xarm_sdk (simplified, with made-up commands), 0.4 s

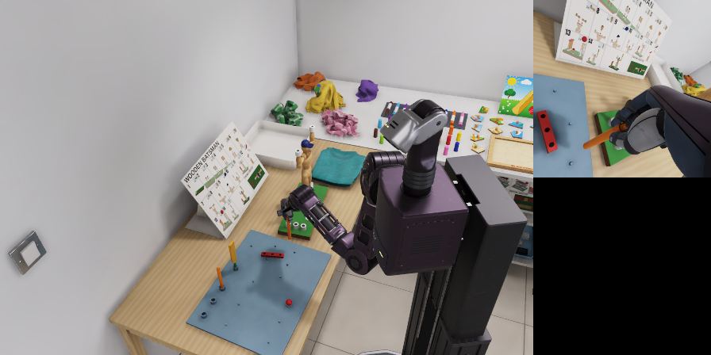R 309 -422 167, 0 1 -100, 30 -95 -1, 3, tips 12 31 104, 20 48 105, 5 46 105, -8 36 47, -18 35 43. Base. Camera 392 758 1335, -1 -77 -63, -99 8 -8
arm.set_servo_cartesian([309.2, -421.9, 167.0, -179.7, -0.3, 17.5])
arm.set_gripper_position(33)
arm.move_thumb(12.5, 31.1, 104.1)
arm.move_index(19.7, 47.9, 105.4)
arm.move_middle(4.6, 45.8, 104.9)
arm.move_ring(-8.1, 35.6, 47.0)
arm.move_little(-18.4, 35.2, 43.0)
base.move(0.0, 0.0, 0.0)

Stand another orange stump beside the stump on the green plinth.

arm.set_servo_cartesian([265.7, -501.4, 168.3, -180.0, 0.1, 7.0])
arm.set_gripper_position(0)
arm.move_thumb(13.3, 43.7, 99.3)
arm.move_index(17.7, 38.9, 101.4)
arm.move_middle(5.3, 39.8, 101.9)
arm.move_ring(-8.2, 35.0, 47.5)
arm.move_little(-18.0, 34.5, 43.0)
base.move(-0.1, 0.0, 0.0)
